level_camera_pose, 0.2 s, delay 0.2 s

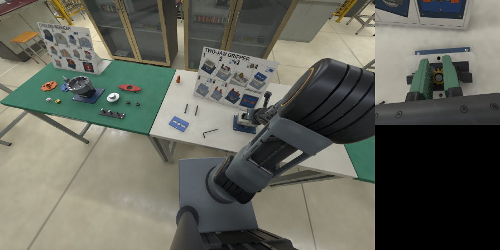R 350 559 403, 8 77 64, 99 0 -13, 18. Base. Camera 661, 0 86 51, 100 0 0
R588640351508577564599500487018 B500500500

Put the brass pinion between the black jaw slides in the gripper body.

R588640351509577563599500486028
